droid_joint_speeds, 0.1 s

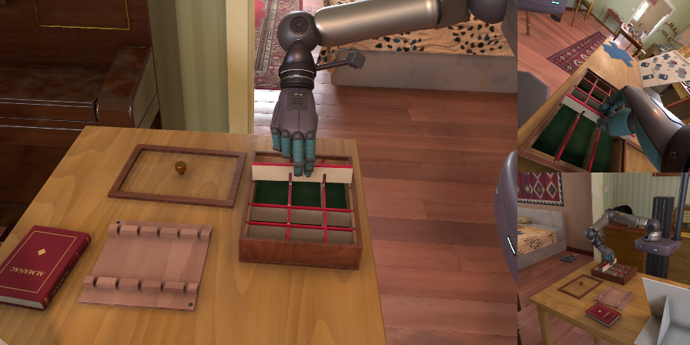R joints 72 79 79 91 -35 77 -89, 457 -99 80, -5 10 -99, -11 99 11, 0, tips 15 41 125, 24 55 125, 6 55 125, -10 42 56, -22 42 51. Torso joints 660. Camera 392 621 589, 16 -79 -59, -98 -21 1

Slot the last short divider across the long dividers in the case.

[0.04, 0.02, -0.01, 0.07, -0.06, -0.10, -0.04, 1.00, 0.000, 0.000, 0.000, 0.000, 0.000, 0.000, 0.000, 0.000, 0.000, 0.000, 0.000, 0.000, 0.000, 0.000, 0.000, 0.000]
